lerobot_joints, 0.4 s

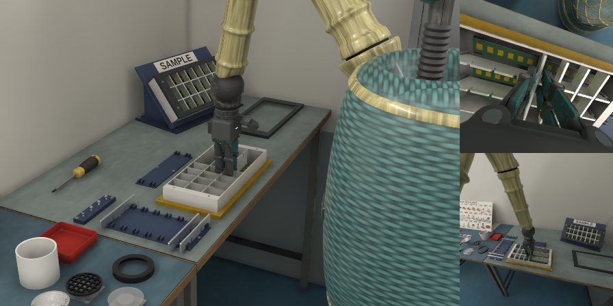R joints 147 14 -27 131 17 -15 -33, 480 -464 56, 0 1 -100, 22 98 0, 13. Torso joints 592. Base. Camera 185 1008 790, 17 -89 -42, -98 -20 2
{"j1.pos": 147.3, "j2.pos": 13.9, "j3.pos": -27.3, "j4.pos": 131.3, "j5.pos": 16.5, "j6.pos": -14.5, "j7.pos": -33.4, "grip.pos": 12, "t1.pos": 592.4, "forward.pos": 0.0, "left.pos": 0.0, "turn_left.pos": 0.0}

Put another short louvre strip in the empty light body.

{"j1.pos": 149.8, "j2.pos": 12.1, "j3.pos": -28.2, "j4.pos": 131.6, "j5.pos": 16.0, "j6.pos": -17.2, "j7.pos": -33.2, "grip.pos": 16, "t1.pos": 592.5, "forward.pos": 0.0, "left.pos": 0.0, "turn_left.pos": 0.0}
